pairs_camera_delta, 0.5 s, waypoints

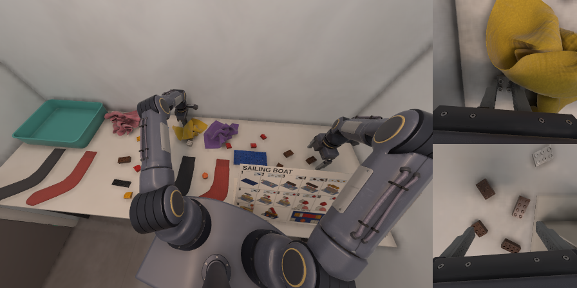R 479 62 756, 0 54 84, -1 84 -54, 110. L -208 -141 1032, 0 55 84, -11 83 -54, 25. Base. Head 20 57. Camera 808, 0 -54 -84

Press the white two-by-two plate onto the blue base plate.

R: position x=+0 y=+0 z=-1 rotation rx=+0.1 ry=+0.3 rz=+0.4 | L: position x=+0 y=-22 z=-34 rotation rx=+0.1 ry=+0.4 rz=-0.3 grip=-25 | base forward=+0 left=+0 turn_left=+0.0 | head pan=-0.1 tilt=+0.0
